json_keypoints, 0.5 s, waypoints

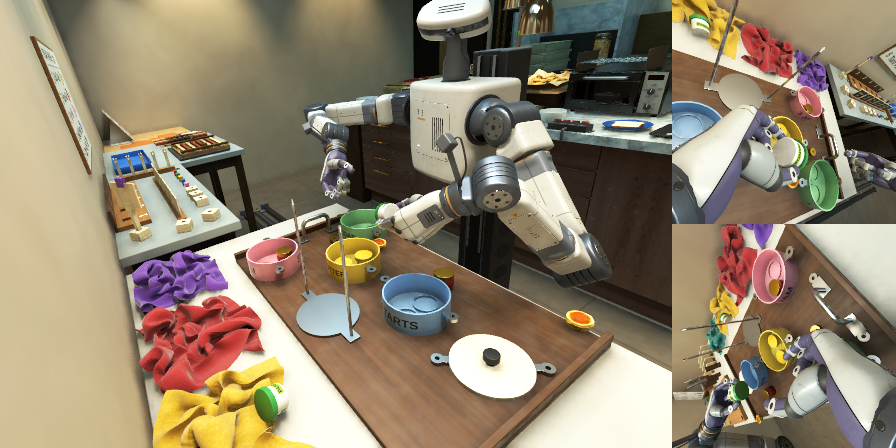R 437 44 176, -4 100 -3, 58 -1 -82, 41, tips 15 8 124, 15 85 126, 6 43 74, -10 40 66, -21 39 60. L 430 272 172, -1 -94 -34, -91 -13 39, 23, tips 14 -20 124, 15 -73 125, 6 -45 64, -10 -42 57, -22 -41 52. Base. Camera 768 867 488, -31 -85 -43, -92 38 -10
{"right": {"points": [441.6, -75.7, 180.1, 419.5, 44.3, 200.8, 454.7, 44.0, 151.2], "thumb": [15.0, 8.3, 124.5], "index": [15.4, 84.7, 125.6], "middle": [6.0, 43.4, 74.0], "ring": [-9.9, 40.4, 66.2], "little": [-21.4, 38.9, 59.7]}, "left": {"points": [431.3, 385.0, 212.9, 409.9, 269.4, 180.5, 449.5, 274.9, 163.8], "thumb": [14.2, -20.2, 124.0], "index": [14.7, -72.6, 125.2], "middle": [6.1, -44.6, 64.1], "ring": [-10.3, -42.1, 57.2], "little": [-21.6, -41.4, 52.1]}, "base": [0.0, 0.0, 0.000]}

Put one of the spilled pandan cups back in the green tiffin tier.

{"right": {"points": [439.1, -76.2, 177.7, 422.1, 43.8, 202.4, 455.2, 43.7, 151.6], "thumb": [15.0, 8.6, 124.5], "index": [15.4, 85.0, 125.6], "middle": [6.0, 43.5, 74.1], "ring": [-9.9, 40.4, 66.4], "little": [-21.3, 39.1, 59.5]}, "left": {"points": [434.4, 284.6, 190.6, 420.6, 164.8, 182.9, 446.5, 165.9, 171.0], "thumb": [15.2, -26.8, 123.1], "index": [15.5, -65.8, 124.2], "middle": [6.1, -44.6, 64.0], "ring": [-10.6, -41.6, 57.6], "little": [-20.8, -40.7, 52.9]}, "base": [0.0, -0.1, 0.000]}
